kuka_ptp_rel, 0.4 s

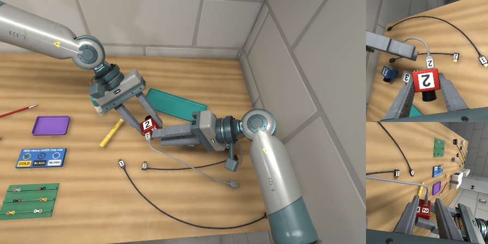R joints 74 4 -69 65 -57 79 -162, 567 203 154, -52 69 -51, -31 40 86, 35. L joints -55 121 38 111 -45 36 -104, 580 264 123, 17 -60 -78, -81 36 -46, 49. Torso joints 685. Camera 397 19 660, 43 30 -85, 70 -71 10

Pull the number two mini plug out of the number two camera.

R: PTP_REL {A1 -1.18, A2 -1.55, A3 -0.73, A4 0.28, A5 -1.43, A6 -2.13, A7 0.42}
R: GRIP(32.0)
L: PTP_REL {A1 0.02, A2 0.07, A3 -0.02, A4 0.03, A5 -0.03, A6 -0.05, A7 0.08}
L: GRIP(39.4)
